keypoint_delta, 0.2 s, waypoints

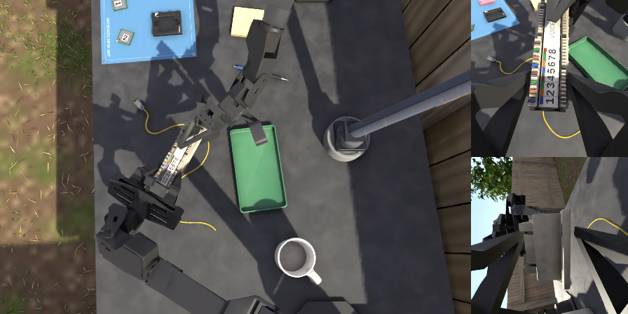R -104 871 202, -70 19 -69, 9 98 18, 60. L -141 876 145, 37 63 68, 87 1 -49, 41. Camera 1836, 0 98 20, 100 0 0

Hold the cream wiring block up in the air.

R500500500502516502499486497 L500500500491500505509500495
